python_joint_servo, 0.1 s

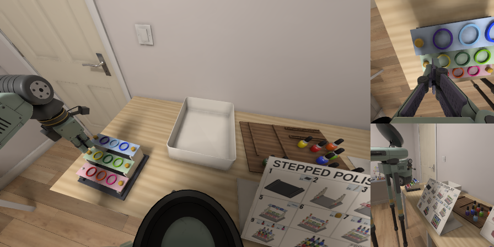R joints -113 106 79 106 72 95 28, 478 395 944, 2 2 -100, -39 -92 -2, 0. Torso joints 616. Base. Camera 236 4 1346, 69 3 -73, 5 -100 0
arm.servo_j([-1.980, 1.849, 1.371, 1.858, 1.264, 1.658, 0.485])
arm.gripper.move(0.000)
torso.move(0.616)
base.move(0.000, 0.000, 0.000)

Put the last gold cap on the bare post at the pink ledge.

arm.servo_j([-1.982, 1.884, 1.312, 1.937, 1.193, 1.672, 0.388])
arm.gripper.move(0.023)
